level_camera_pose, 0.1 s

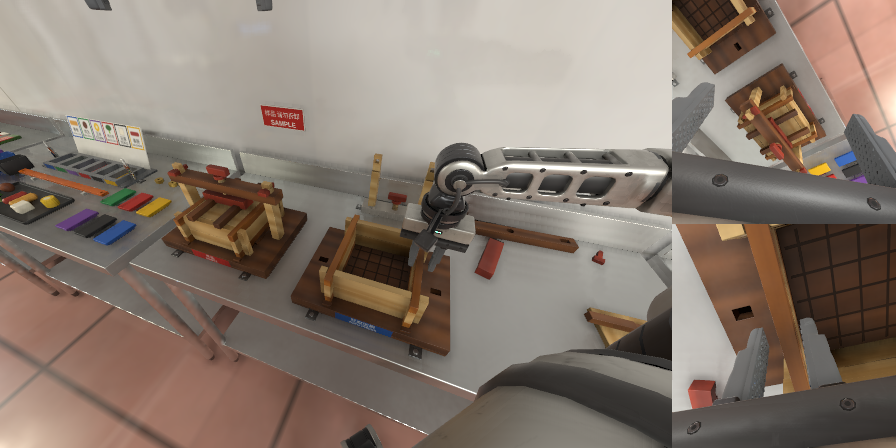R 176 374 301, 0 100 0, -93 0 36, 28. L -119 -15 260, 0 100 0, -91 0 -43, 110. Base. Head -25 42. Camera 489, 0 67 74, 100 0 0
R544594325500600500407500536028 L470496315500600500409500457110 B500500500 E500500

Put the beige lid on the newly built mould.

R551589323500600500411500546028
